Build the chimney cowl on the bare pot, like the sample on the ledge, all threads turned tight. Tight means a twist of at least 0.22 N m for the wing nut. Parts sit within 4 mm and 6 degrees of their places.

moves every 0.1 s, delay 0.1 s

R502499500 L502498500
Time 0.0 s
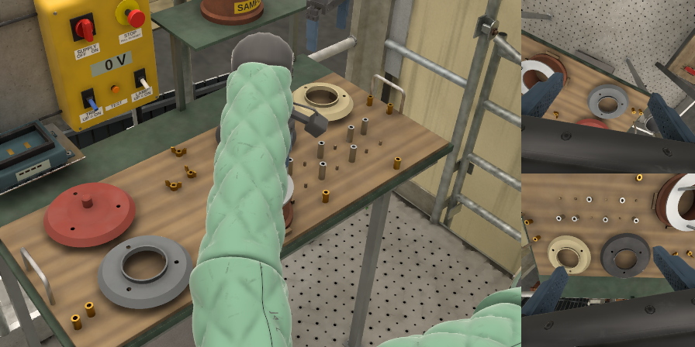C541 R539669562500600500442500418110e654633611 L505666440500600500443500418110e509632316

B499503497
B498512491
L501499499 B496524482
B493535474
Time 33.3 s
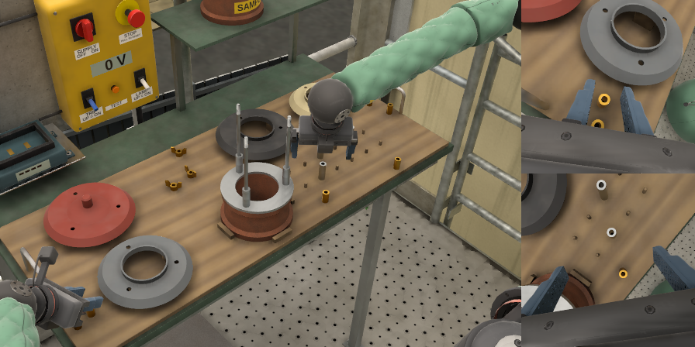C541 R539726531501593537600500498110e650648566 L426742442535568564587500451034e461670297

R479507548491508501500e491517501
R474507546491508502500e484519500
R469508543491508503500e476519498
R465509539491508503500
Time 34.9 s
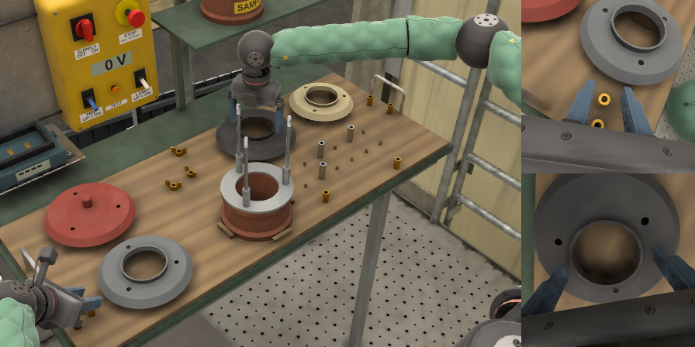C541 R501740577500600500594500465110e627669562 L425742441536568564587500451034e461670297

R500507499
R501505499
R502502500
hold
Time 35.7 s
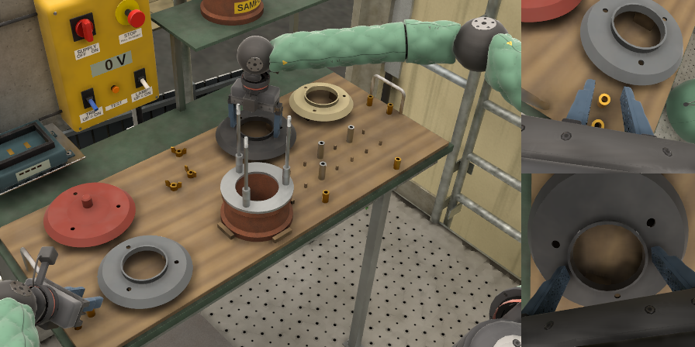C541 R501744577500600500594500466095e627671562 L425742442536568564587500451034e461670297

R501498499500500500490
R501498499500500500490
R502498500500500500490
R502498500
hold
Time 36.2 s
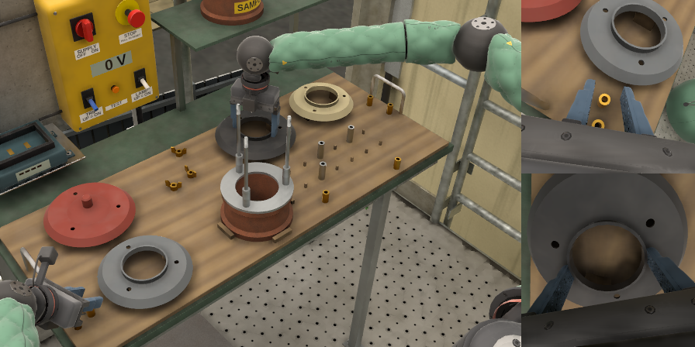C541 R501744577500600500594500466093e627670562 L425742442536568564587500451034e461670297

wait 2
R501485499
R501471499
R502455498
R503447495
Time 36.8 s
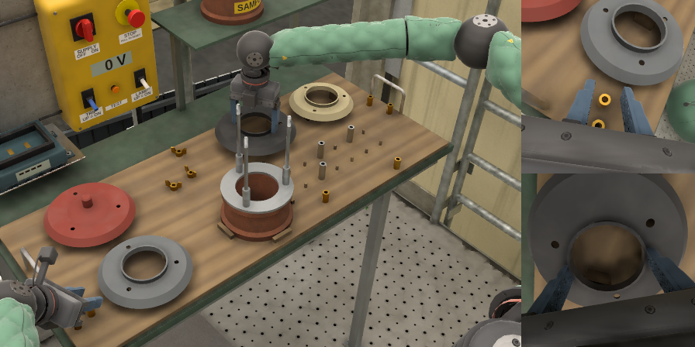C541 R501739577500600500594500466093e627668562 L425742442536568564587500451034e461670297

R503442490
R504445487e495474495
R505448485
R505448481
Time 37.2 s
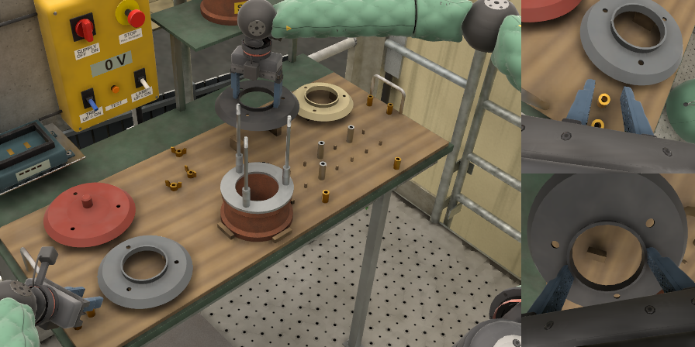C541 R502716573500600500594500466093e629656562 L425742441536568564587500451034e461670296

R506449477
R508450473
R508454469
R507458465
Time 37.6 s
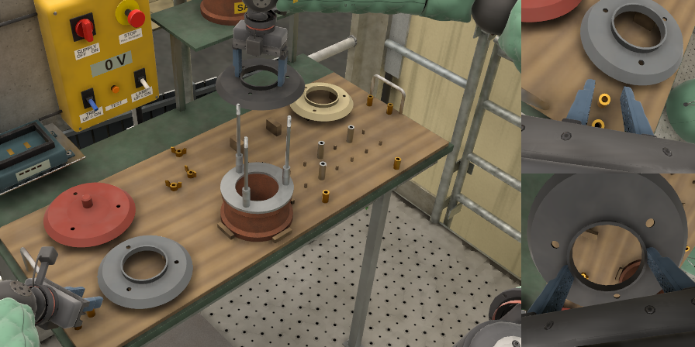C541 R503698565500600500594500466093e632646561 L425742442536568564587500451034e461670296

R506462460
R506467456
R504474452
R502480449
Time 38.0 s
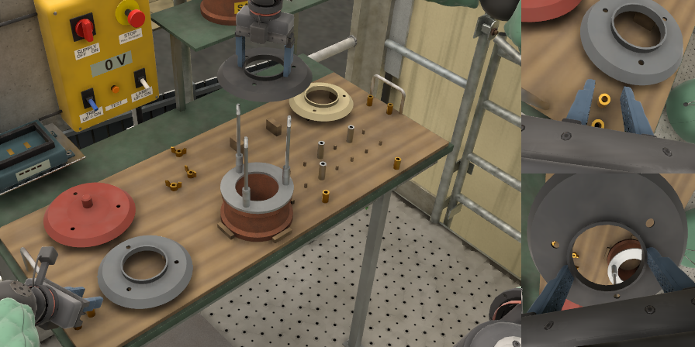C541 R506680547500600501594500466093e633637559 L425742441536568564587500451034e461670297

R499487448
R497493446
R496500448
R495504453
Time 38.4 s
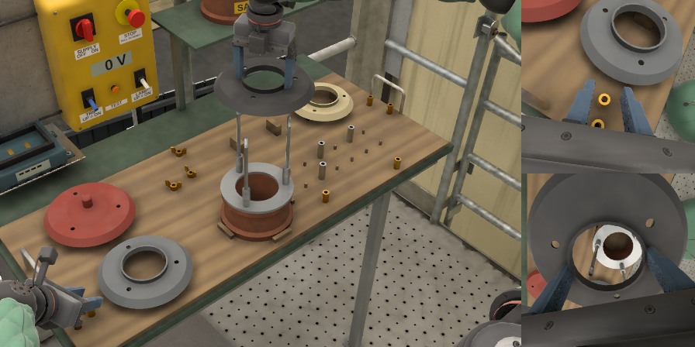C541 R506675525500600501594500466093e628632556 L425742441536568564587500451034e461670297

R495508465
R497510479
R500513490e489506498
R502514497
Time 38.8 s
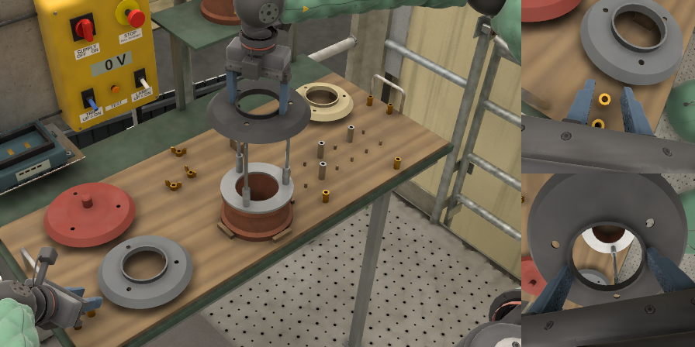C541 R503678509500600500594500466093e622632553 L425742442536568564587500451034e461670297

R502508500
R502503500500501500500
hold
hold
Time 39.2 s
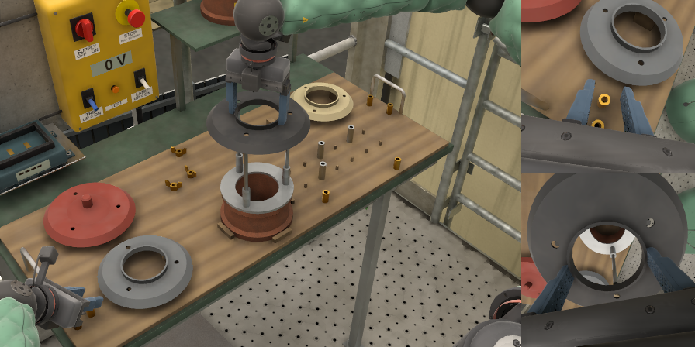C541 R503683509500600500594500466093e622634554 L425742442536568564587500451034e461670297

hold
hold
R502497501
hold
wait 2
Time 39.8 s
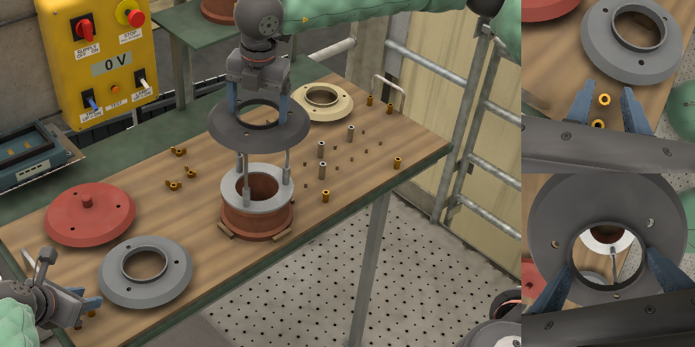C541 R503683509500600500594500465093e622633554 L425742442536568564587500451034e461670297

R501499500
R501500500500499501500
R501501500
R502502500
R502504500
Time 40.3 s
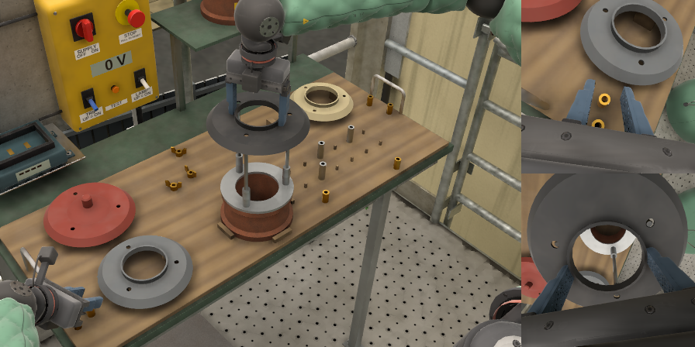C541 R503684509499600500594501466093e622634554 L425742442536568564587500451034e461670297

R502504500
hold
hold
hold
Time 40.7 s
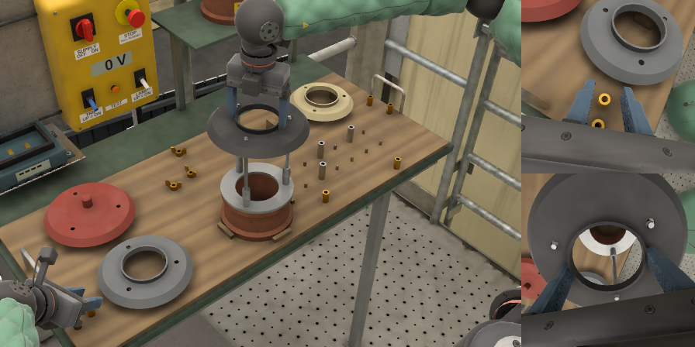C541 R503686509499600500594501466093e622635554 L425742442536568564587500451034e461670297

R501511500 L501505499
R501526500 L501513499
R501539500 L500515500
R501543499 L500511500500499500466
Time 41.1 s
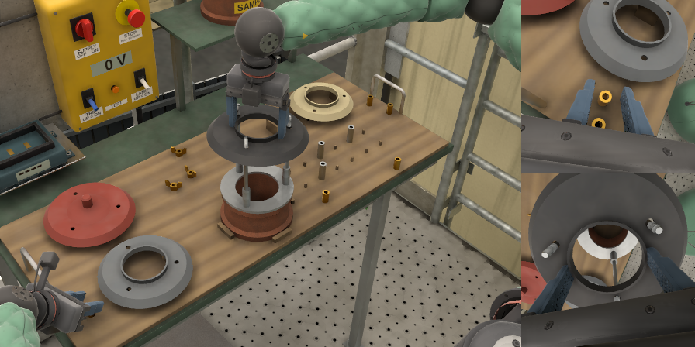C541 R503694509499600500594501466093e622638555 L425746441536568564587500451034e461670297

R502545499 L501504500
R502543499 L502500499500500500500
R502533500
R501522500500500500517
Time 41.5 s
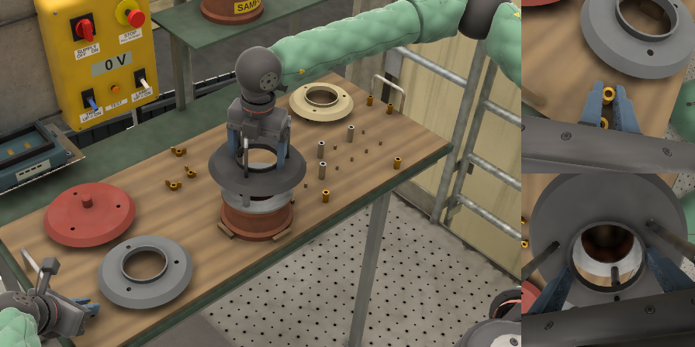C541 R503713509499600500594501466093e621648557 L425748441535568564587500452014e460671298

R501511499
hold
R502498500
hold
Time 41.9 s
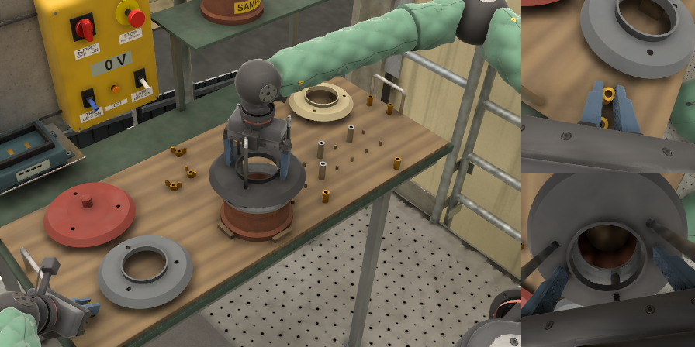C541 R503718508499600500594501466110e620651557 L425748441535568564587500451014e460671298

hold
hold
R501485500 L503486501
R502471500501500500500 L506474503500501500500
R509459500504500499500 L515463509500502500500
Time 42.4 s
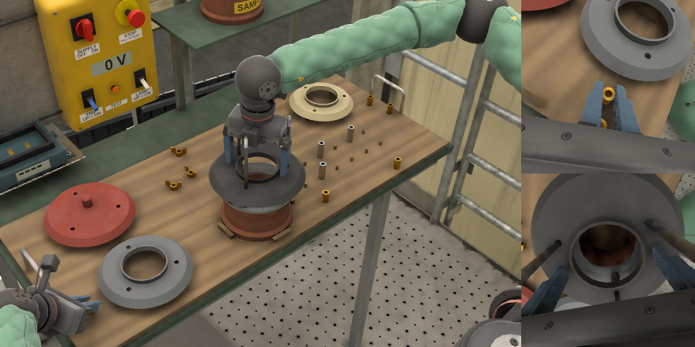C541 R503716509500600500594500466110e620650557 L425747442535568564588500452014e461671298

R517456502507500498500e502471494 L524458516500502500500
R529463508508500497500e513471498 L530457521500503500500
R540476514508499497500 L532459523500503500500
R545492524508499497500 L533462524500503500500e493486517
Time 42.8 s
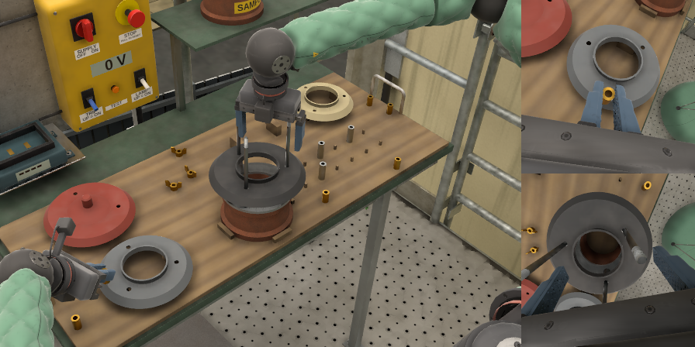C541 R512699511503599510594501466110e625638556 L435729449538568563586500448014e460668298

R546501532509500496460 L534462525500503500500
R545509539509500496460 L535463525500503500500
R540512541509499497460 L536465524500503500500
R537514544509499497460e529503508 L536465525500503500500
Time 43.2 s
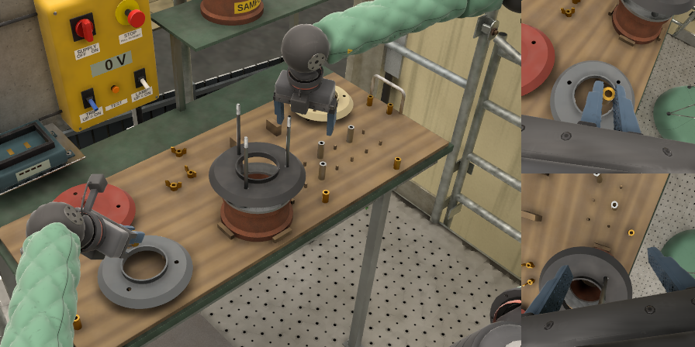C541 R530700525507597523595501467087e641635561 L450714460540569561583500445014e459663303

R533514544509500497460 L536467525500503500500
R531516545509500497477 L536468525501503499500e492482528
R530518546509500496500 L536469526501503499500
R529517547509499497500 L538469526500503500500
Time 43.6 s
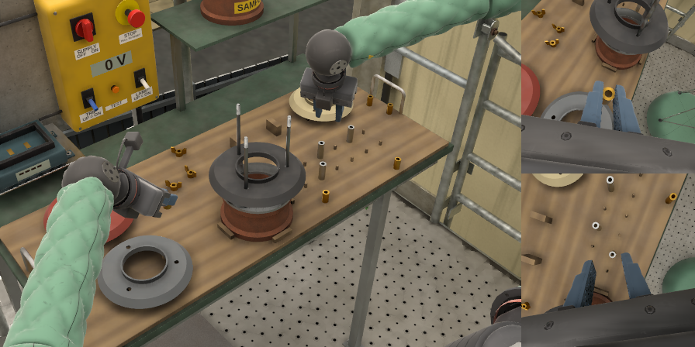C541 R543707542510594534595501468034e656636564 L463702469543568559581500442014e456656311

R527517548508499497500e519508504 L539470527500503500500
R526517548508500497500e516507503 L538471527500503500500
R525518548509500497500 L539472527500503500500
R524519548508499498500 L539473527501503500500e497476538
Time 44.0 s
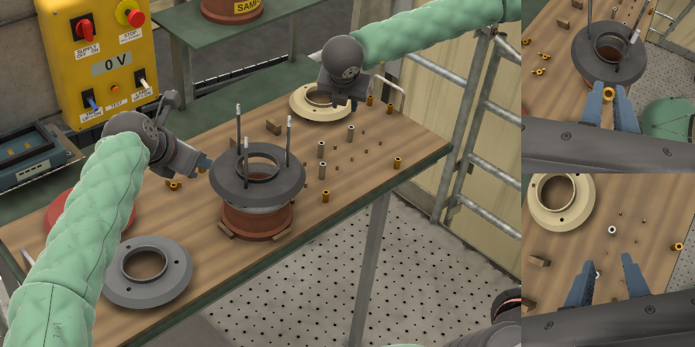C541 R554715564515588545595500469034e667638566 L479689481545568557579500438014e454647323

R524519550508499498500 L540475528501503500500e498476539
R524518550508500498500 L537479526
R523518549508500498500e511513503 L531486521500501500500
R523519549508500498500e508510502 L519494512500501500500
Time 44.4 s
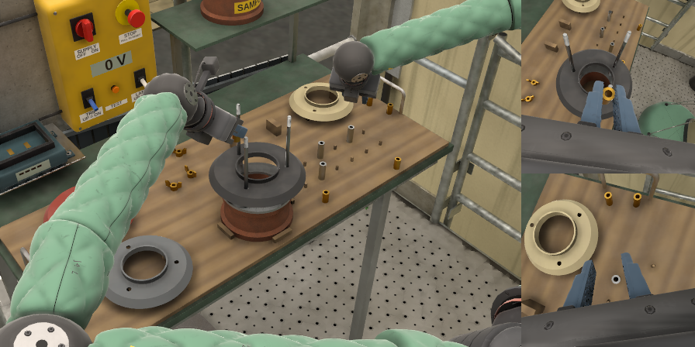C541 R565725587518581556595500469034e676643567 L496679494547568556576500435014e453638337

R522519548508499497500 L509500505
R521519547507499498500 L502502501
R521519547507500498500 L501500499
R521520544507500498500e501515503
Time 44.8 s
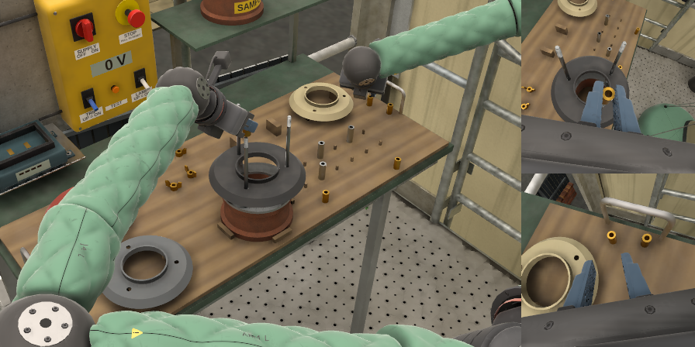C541 R574733608520574564595500470034e682647568 L499679497548568555576500435014e453636341

R519518538506499499500e499511502
R513515525504499499500
R506511511
R501504502501500500500
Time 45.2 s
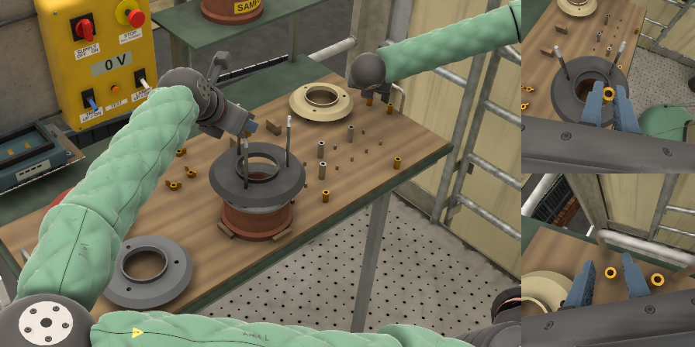C541 R581741622521569569596500471034e684651569 L500679497548568555576500435014e453636341

hold
hold
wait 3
R500499499
L500499499
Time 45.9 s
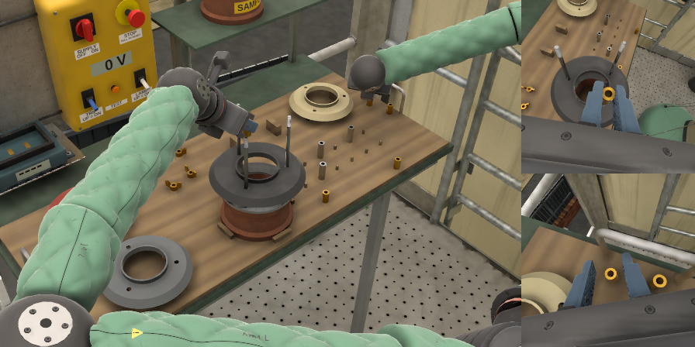C541 R581742623521568570596500471034e684652569 L500679497548568555576500435014e453636341

R500498498
R500498499
hold
hold
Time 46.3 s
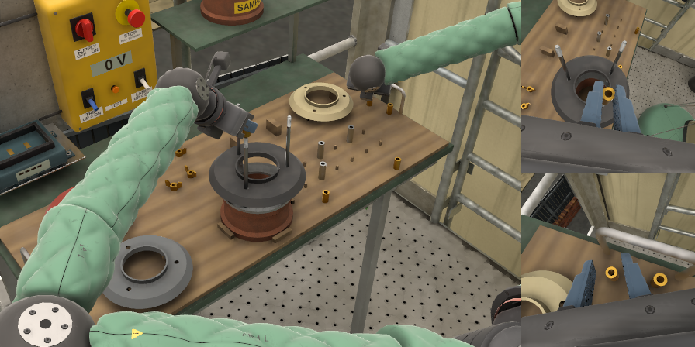C541 R580742622521568570596500471034e684652569 L499679497548568555576500435014e453636341

L501499499
L501501498
L500503498
L500504499500501500500
L501504499
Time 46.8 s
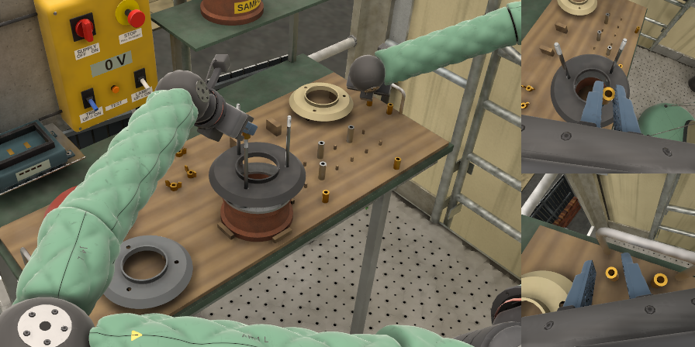C541 R580742622521568570596500471034e684652569 L499680496548568555576500435014e453636341

L501504499
L501502499
hold
hold
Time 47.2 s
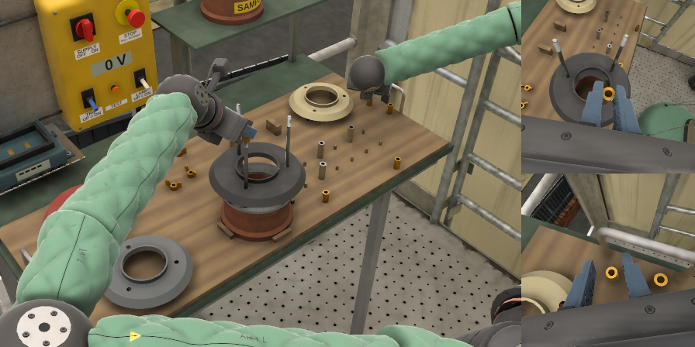C541 R580742622521568570596500471034e684652569 L499683496548568555575500434014e452638341

R501506498 L501511499
R501513498 L501526499
R501514499501500500500 L500537500e495514509
R501510499501500500466 L500544500e495514510
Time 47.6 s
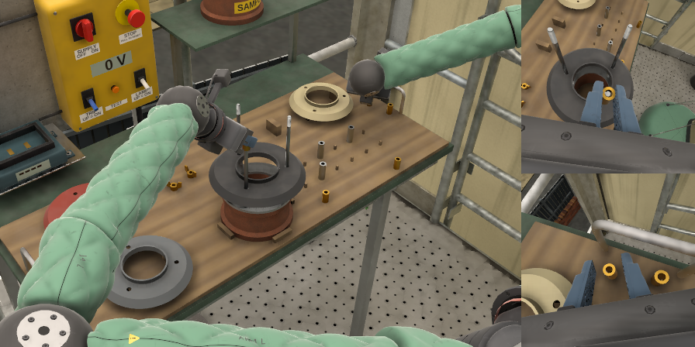C541 R580746622521568570596500470034e683654569 L499690496548568555575500434014e452640341

R501504499 L501545499e495516512
R501500499 L501544499e495517512
L501533499
L501521499500500500517
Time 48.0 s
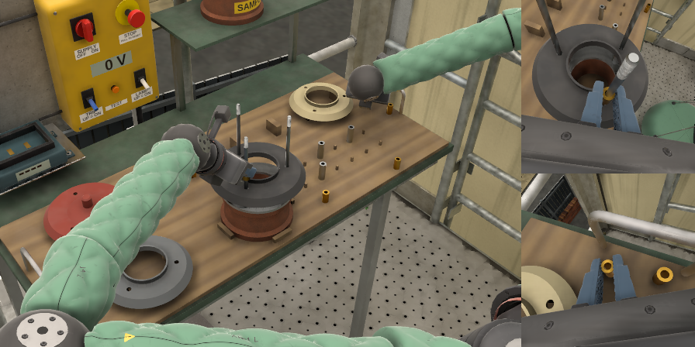C541 R580748622522568570596500471014e682655569 L499709496549568555575500434014e450646343

L501510499
hold
hold
hold
hold
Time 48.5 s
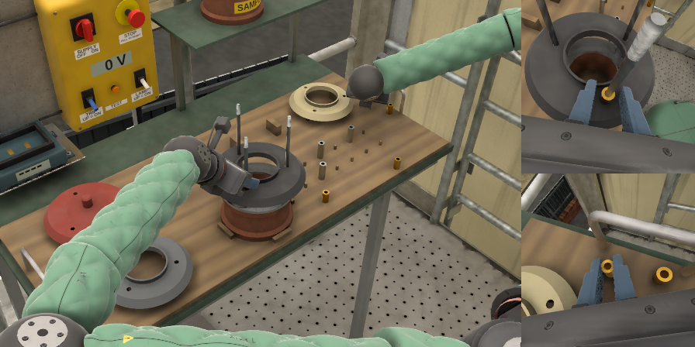C541 R580748622521568570596500470014e683655569 L499714496549568555575500434031e450648344

R499486498500496500500 L494496491
R496473495500492500500 L487493484
R491463486500488500500e508484497 L485494481499504502500
R486463478500484500500e508481496 L487498483497509503500
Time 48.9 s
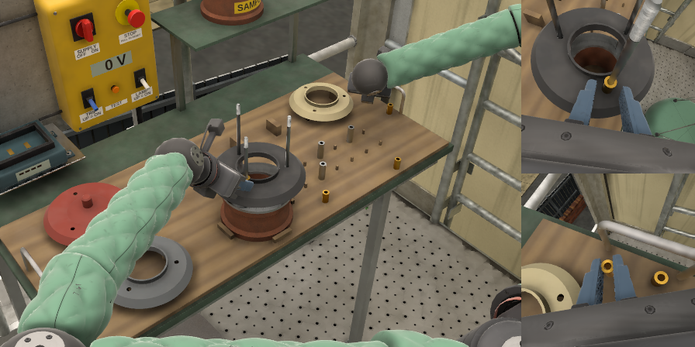C541 R579741621516568572598500478014e685653569 L495712492549568554575500433031e450649340

R481464473499481500500 L487502486496513504500
R480468470499481500500 L486506488495515506500
R479469468500481500500 L487507489495516507500e498498518
R479472467500481500500 L487507489496516507540
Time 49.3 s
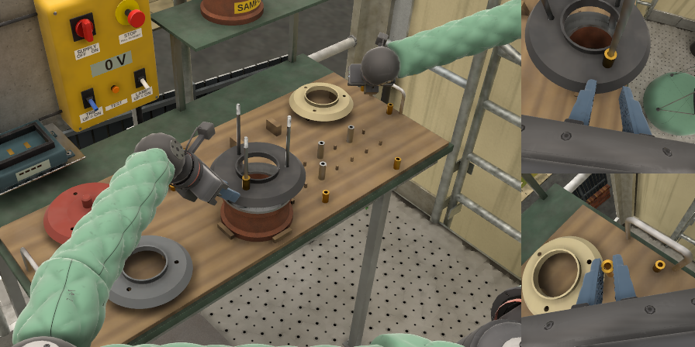C541 R571727609497568573600500505014e691645567 L489714486553575540560500420031e450651339

R479471465499481500500e502488497 L486507488496517507540
R479474464499481500500e501489497 L486507489496517507540
R478473463500481501500e499489497 L486507489496516507540
R478475463500481501500e498491498 L485508489497516508540
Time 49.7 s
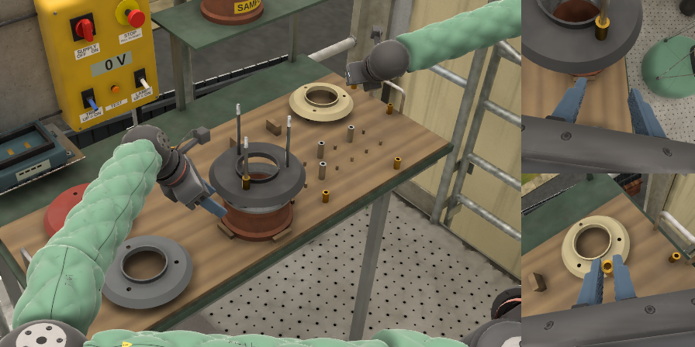C541 R561716593476569569594500533014e695639565 L483718482553582522539500408065e449650344

R478475462500481500500e495490498 L485507490498516508538
R478476461500481500500e494491498 L485507490498516508500
R477476459500481500500e493492499 L485508490498516508500
R477476459499481500500e493491499 L484508490499516508500
